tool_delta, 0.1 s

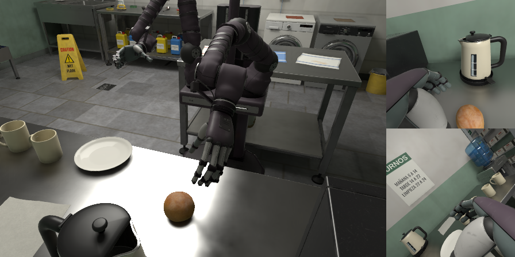R -247 343 1080, 35 16 -92, -93 -10 -36, 114, tips 15 -24 137, 21 109 141, 4 109 141, -13 110 136, -28 111 118. L 6 442 521, -45 88 -13, -11 9 99, 114, tips 15 24 137, 21 -109 141, 4 -109 140, -13 -110 136, -28 -111 118. Camera 588, 0 54 84, 100 0 0

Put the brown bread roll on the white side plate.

R500500500500500500500 L506485538499489508500
